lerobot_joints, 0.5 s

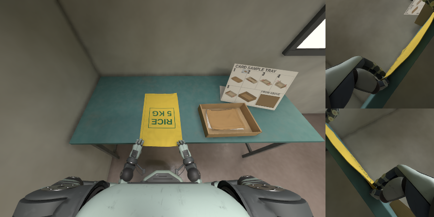R joints 11 34 80 91 -80 2 -149, 357 -106 812, 75 17 -64, 60 23 77, 2, tips 13 25 105, 18 40 105, 3 40 106, -11 40 102. L joints 10 38 81 90 -80 0 -146, 359 138 807, 76 -15 -63, -60 22 -77, 9, tips 13 -29 103, 17 -50 104, 3 -52 104, -11 -48 102. Torso joints 825. Base. Head 0 55. Camera 124 0 1548, 57 0 -82, 0 -100 0
{"right_j1.pos": 10.7, "right_j2.pos": 34.5, "right_j3.pos": 79.7, "right_j4.pos": 91.0, "right_j5.pos": -79.8, "right_j6.pos": 2.0, "right_j7.pos": -149.2, "right_grip.pos": 3, "right_thumb_x.pos": 12.9, "right_thumb_y.pos": 25.3, "right_thumb_z.pos": 104.6, "right_index_x.pos": 17.6, "right_index_y.pos": 40.4, "right_index_z.pos": 104.9, "right_middle_x.pos": 3.2, "right_middle_y.pos": 40.0, "right_middle_z.pos": 106.2, "right_ring_x.pos": -11.0, "right_ring_y.pos": 39.7, "right_ring_z.pos": 102.5, "left_j1.pos": 10.0, "left_j2.pos": 37.8, "left_j3.pos": 80.6, "left_j4.pos": 89.8, "left_j5.pos": -80.2, "left_j6.pos": 0.5, "left_j7.pos": -145.5, "left_grip.pos": 11, "left_thumb_x.pos": 13.4, "left_thumb_y.pos": -29.2, "left_thumb_z.pos": 103.2, "left_index_x.pos": 17.1, "left_index_y.pos": -49.7, "left_index_z.pos": 104.5, "left_middle_x.pos": 3.2, "left_middle_y.pos": -51.7, "left_middle_z.pos": 104.4, "left_ring_x.pos": -10.8, "left_ring_y.pos": -48.1, "left_ring_z.pos": 102.5, "t1.pos": 825.3, "forward.pos": 0.0, "left.pos": 0.0, "turn_left.pos": 0.0, "pan.pos": 0.0, "tilt.pos": 54.9}

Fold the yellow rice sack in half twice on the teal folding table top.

{"right_j1.pos": 9.6, "right_j2.pos": 34.9, "right_j3.pos": 81.3, "right_j4.pos": 91.9, "right_j5.pos": -78.7, "right_j6.pos": 1.2, "right_j7.pos": -150.0, "right_grip.pos": 1, "right_thumb_x.pos": 19.3, "right_thumb_y.pos": 70.9, "right_thumb_z.pos": 76.6, "right_index_x.pos": 14.4, "right_index_y.pos": 15.4, "right_index_z.pos": 89.0, "right_middle_x.pos": 4.9, "right_middle_y.pos": 24.9, "right_middle_z.pos": 96.5, "right_ring_x.pos": -10.8, "right_ring_y.pos": 38.6, "right_ring_z.pos": 102.3, "left_j1.pos": 8.9, "left_j2.pos": 38.2, "left_j3.pos": 82.2, "left_j4.pos": 90.7, "left_j5.pos": -79.2, "left_j6.pos": -0.3, "left_j7.pos": -146.3, "left_grip.pos": 4, "left_thumb_x.pos": 13.4, "left_thumb_y.pos": -33.1, "left_thumb_z.pos": 102.2, "left_index_x.pos": 17.1, "left_index_y.pos": -46.7, "left_index_z.pos": 103.5, "left_middle_x.pos": 3.2, "left_middle_y.pos": -49.7, "left_middle_z.pos": 104.5, "left_ring_x.pos": -10.8, "left_ring_y.pos": -46.1, "left_ring_z.pos": 102.5, "t1.pos": 825.2, "forward.pos": -0.1, "left.pos": 0.0, "turn_left.pos": 0.0, "pan.pos": 0.0, "tilt.pos": 54.9}
